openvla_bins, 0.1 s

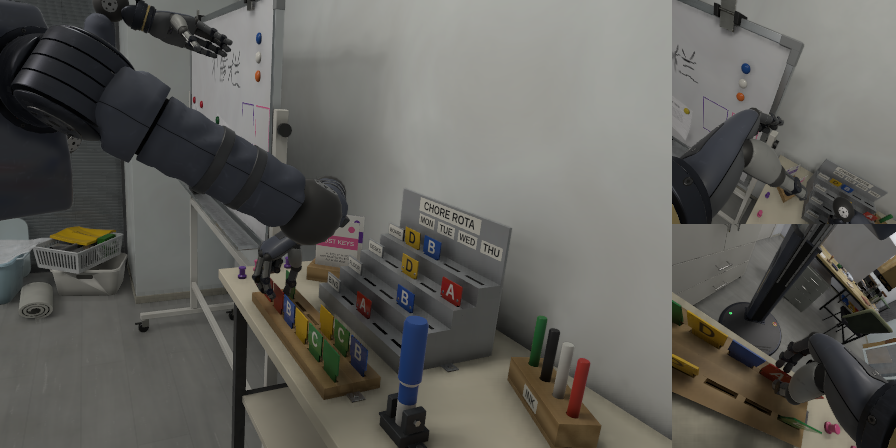R -116 135 1038, -6 96 26, -90 6 -43, 18, tips 15 30 124, 24 63 125, 6 63 125, -9 40 66, -22 39 60. L -280 -405 1158, 80 60 -11, -39 36 -85, 96, tips 15 12 123, 21 -106 124, 4 -106 125, -13 -107 122, -28 -104 102. Base. Camera 468, 7 -96 -26

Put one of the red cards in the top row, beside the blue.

128 128 128 128 128 128 29 128 130 128 128 126 128 128 126 128 128 128 128 128 128 128 128 128 128 128 128 128 255 128 128 128 128 128 128 128 128 128 128 128 128 128 128 128 128 128 128
